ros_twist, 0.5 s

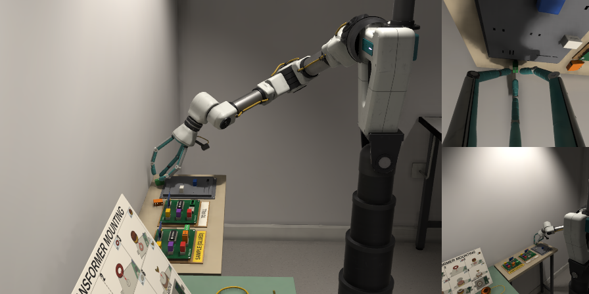R 667 -296 842, 55 7 -83, 30 91 27, 23, tips 0 -18 199, 16 9 200, -15 9 200. Base. Camera 401 1415 1537, 3 -94 -33, -100 -3 0

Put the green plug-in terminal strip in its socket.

twist: {linear: {x: 0.003, y: 0.002, z: -0.017}, angular: {x: 0.00, y: 0.00, z: 0.00}}
gripper: {position: 0.024}
thumb: {thumb_x: 0.000, thumb_y: 0.000, thumb_z: 0.000}
index: {index_x: 0.000, index_y: 0.000, index_z: 0.000}
middle: {middle_x: 0.000, middle_y: 0.000, middle_z: 0.000}
cmd_vel: {linear: {x: 0.000, y: 0.000}, angular: {z: 0.000}}
